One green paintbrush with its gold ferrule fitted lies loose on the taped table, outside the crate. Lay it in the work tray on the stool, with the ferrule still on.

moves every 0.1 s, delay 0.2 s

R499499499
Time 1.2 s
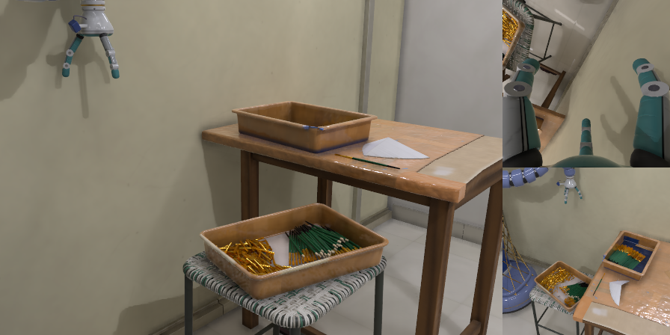C517 R400531576500600500428500570142t500418647i571541647m429541647e413469513

R499499499
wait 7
R501499499501501500500t500501500i499500500m501500500
R512498499504505501500t500512500i490494500m510494500e524505495
R523497499507510501500e546511490
R535497498509514502500t500510499i491495499m509495499e564514485
R542499496511517503500t500507499i491495499m509495499e571515483
R545498496512518504500t500506500i490495500m510495500e573514478
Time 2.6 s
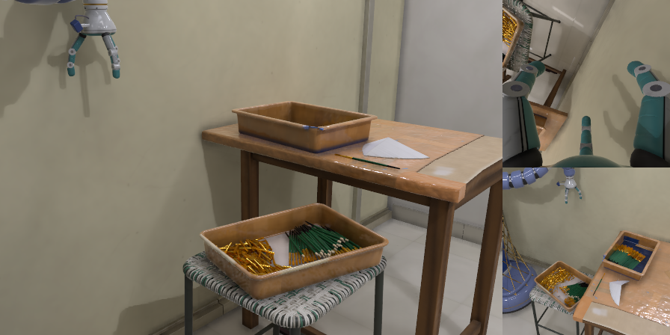C517 R403531577500600504432497573128t500428647i562536647m438536647e419470511

R549498495512520504500t500505500i490494500m510494500e571513475
R553497496513522505500t500506500i489494500m511494500e568511474
R558498496513524505500t500507500i490494500m510494500e565511471
R564496497514527506500t500508500i490494500m510494500e564510467
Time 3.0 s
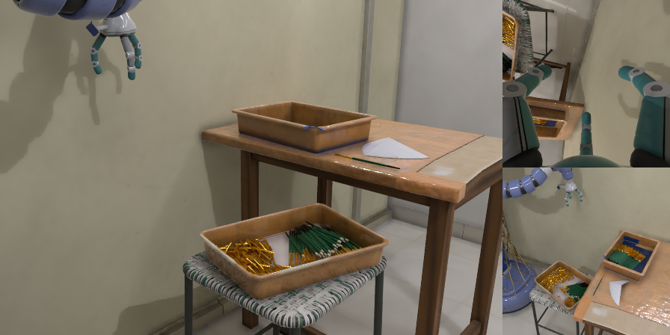C517 R417530576499598517448485584106t500436647i551530647m449530647e442475505

R571495498515530506500t500509500i490494495m510494495
R577496497514532507500t500509500i490494492m510494492
R579495497513533507500t500509500i488493487m512493487
R576494498511532507500t500511495i490494490m510494490
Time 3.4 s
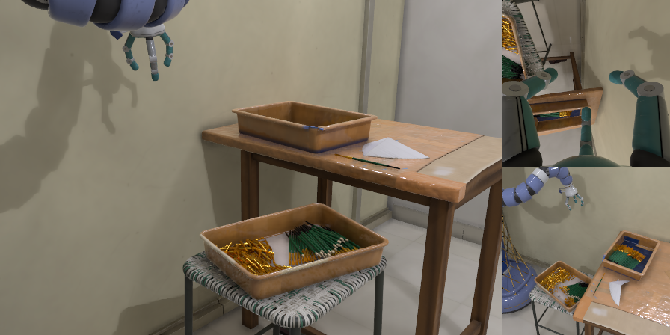C517 R439529576502594533476468592080t500446647i539522646m461522646e463478494

R571496498509530506500t500512492i490494494m510494494
R567496499507528506500t500512489i491495498m509495498
R567495499506528506500t500513491i495497500m505497500
R570495499505529507500i496498500m504497500
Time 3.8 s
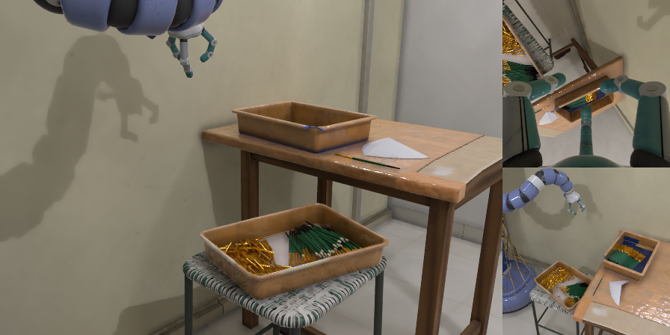C517 R465527576509590543514456589049t500460642i525515633m475515633e478479484

R574495499505531508500t500507497i497498500m503498500
R577494499505532508500t500505499
R578493499506532508500t500505500
R579493499506532508500t500505500
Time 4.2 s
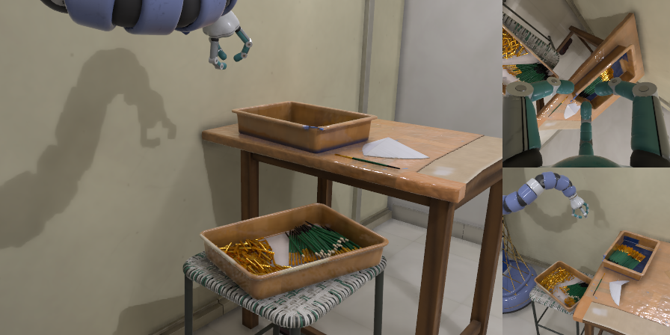C517 R489526576516588544546454576031t500473633i519511633m481511633e486480481

R579493499507532508500t500503499i498499499m502499499
R578494499507532508500t500504498i495497497m505497497
R578494499508532507500t500501499i498499499m502499499e520514516
R578493499509531507500t500501501i501501501m499501501e520510517
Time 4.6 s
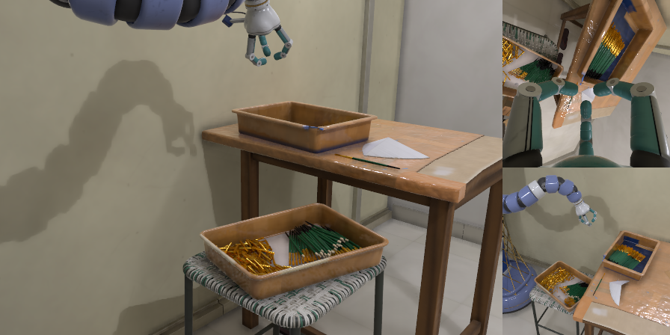C517 R516524575523588542575456550025t500479633i517510632m483510632e492478482

R580492500510532507500i503502502m497502502e519504520
R584491500511532507500t500500501e514490524
R573495500509527505500e508484525
R565498499508523504500e512487524
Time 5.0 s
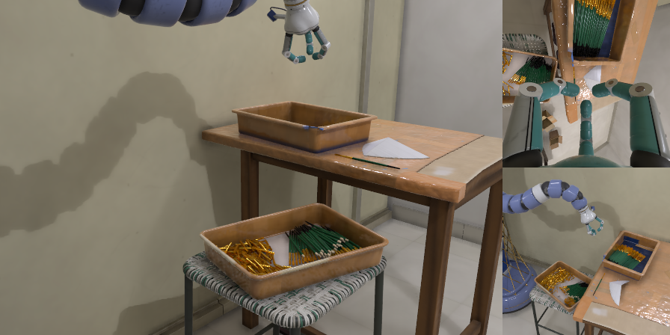C517 R542523575529587541591462517022t500480632i516509632m484509632e497480487

R559500499507520503500e517493520
R556501499506517503500e520490519
R551501500505514502500e520487518
R544501501505510501500
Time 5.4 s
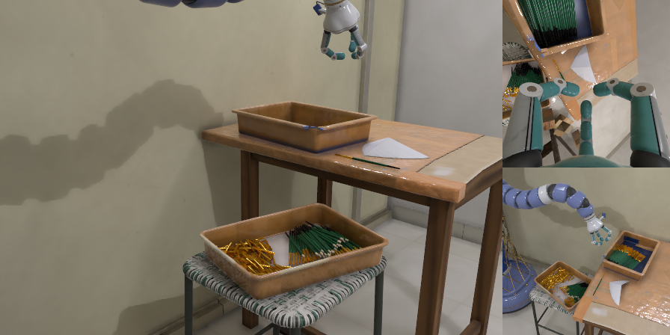C517 R567522575534585540594469486024t500480633i517510633m483510633e502474495

R533502500503507500500
R520501501502504500500
hold
R501499500
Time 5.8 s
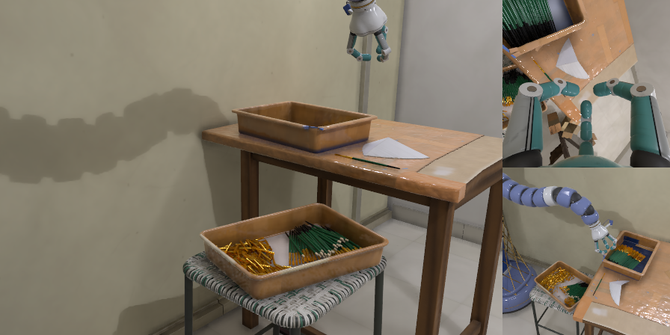C517 R583523575537584539592473472024t500480633i517510633m483510633e509469501

hold
hold
hold
hold
R498498500
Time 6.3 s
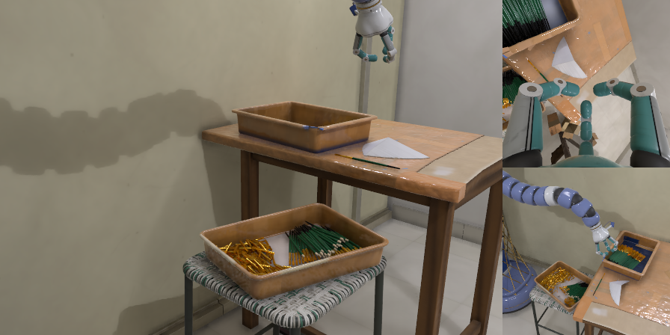C517 R586524575538584539591473470024t500480633i517510633m483510633e509468502

R497497501
R496497501
hold
hold
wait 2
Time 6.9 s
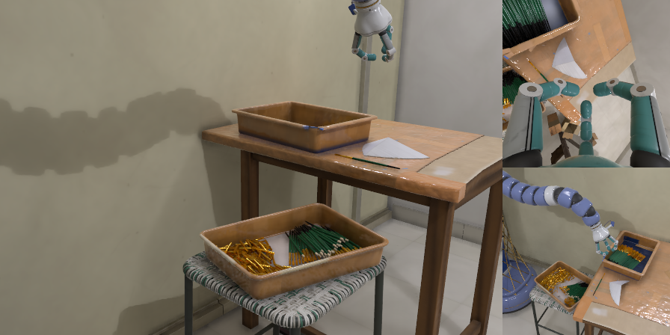C517 R585523575538584539591473470024t500480633i517510633m483510633e509468502

R499501500
R499505500e500505500
R499510500e501512500
R498516499e500518501
R499521499e500523501
R498527500e500527501
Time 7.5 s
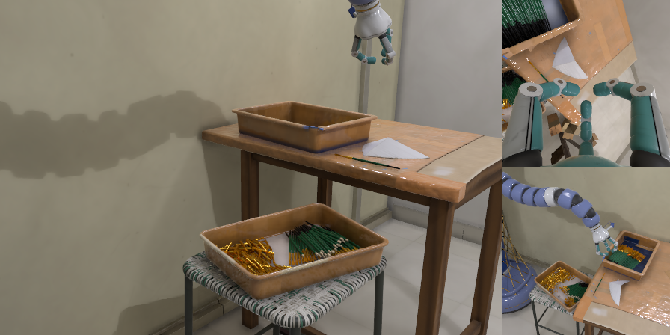C517 R585526575538584539591473470024t500480633i517510633m483510633e509470502

R499532500e500530501
R499534500e500531501
R499531500e500530501
R498529500e500529501
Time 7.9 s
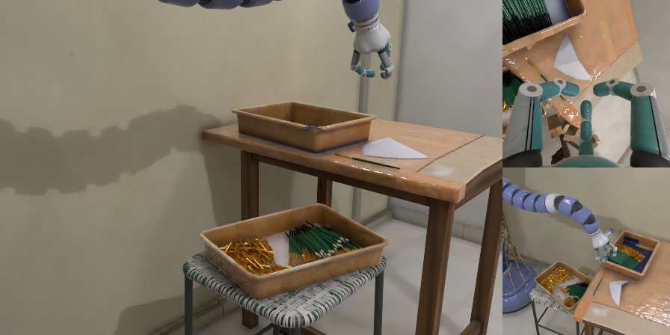C517 R585536575538584539591473470024t500480633i517510633m483510633e509478502

R498526500e500527501
R498526500e500526501
R499524500e500525501
R499525500e500526501
